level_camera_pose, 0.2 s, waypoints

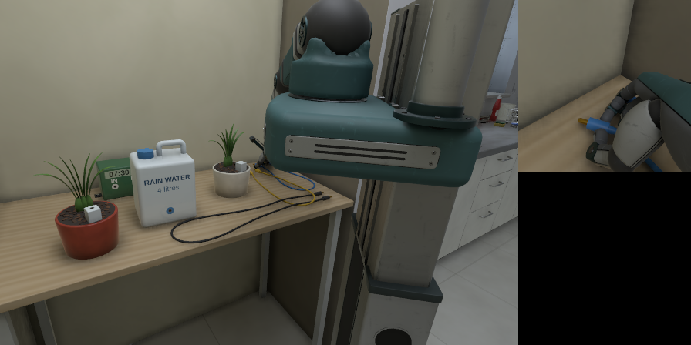R 17 467 1307, -50 81 31, 54 0 84, 5, tips 18 31 106, 19 56 108, 6 45 63. Base. Camera 466, 1 35 94, 100 -4 0
R504617577450581531554500584005t500500500i500500500m500500500 B500500500

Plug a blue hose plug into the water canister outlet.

R504618577451581532554500584000t500502499i501494497
